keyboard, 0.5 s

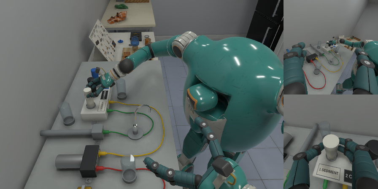R -276 603 773, -83 52 -19, -24 -2 97, 30, tips 0 -23 144, 12 24 146, -12 24 146. L 71 351 266, -58 7 81, 78 -25 58, 126, tips 0 75 145, 12 -74 147, -12 -74 147. Base. Camera 1554, -1 63 78, 100 2 0

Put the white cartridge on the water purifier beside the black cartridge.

R> d6 r13 w2 z13 thumb 0 -26 7 index 0 22 5 middle 0 23 5
